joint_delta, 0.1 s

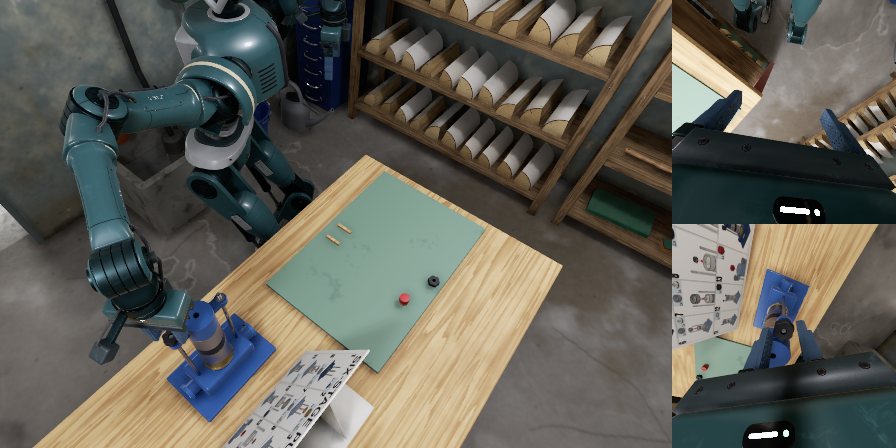R joints 31 126 -59 65 -53 85 32, 139 -742 268, 0 0 -100, -100 -8 0, 35. L joints 110 36 -78 130 -62 97 -82, 271 97 273, 0 0 -100, 0 100 0, 110. Torso joints 388. Base. Camera 443 -971 937, -8 60 -79, 99 16 2

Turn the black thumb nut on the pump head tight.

R540486510499457523219500 B500500500
